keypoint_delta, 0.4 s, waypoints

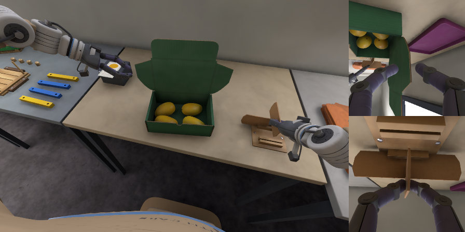R 369 443 310, 18 67 72, -97 0 23, 0, tips 0 -7 145, 0 6 146. L -170 344 469, 76 61 21, -26 0 96, 26, tips 0 21 146, 0 -21 147. Base. Head 13 52. Camera 526, 0 80 61, 100 0 0

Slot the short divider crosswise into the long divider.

R500511500t500519490i500471482 L500500500499500504501500495t500500500i500500500 B500500500
